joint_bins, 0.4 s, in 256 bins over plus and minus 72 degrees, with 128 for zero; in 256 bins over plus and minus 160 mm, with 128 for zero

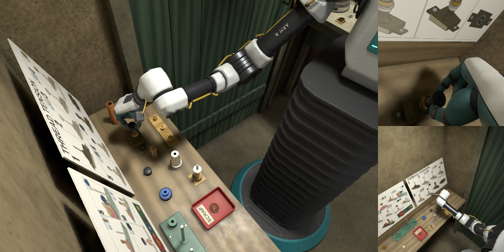R joints 22 24 81 -6 -80 52, 510 -486 91, 0 0 -100, 54 -84 0, 12, tips 15 27 124, 15 64 125, 7 45 63, -10 43 56, -22 42 51. Torso joints 442. Base. Camera 727 18 774, -41 -43 -80, -71 71 -1

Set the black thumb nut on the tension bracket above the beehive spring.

122 134 135 143 135 110 36 126 117 130 127 140 130 128 128 128 128 128 128 128 128 128 128 128 128 128
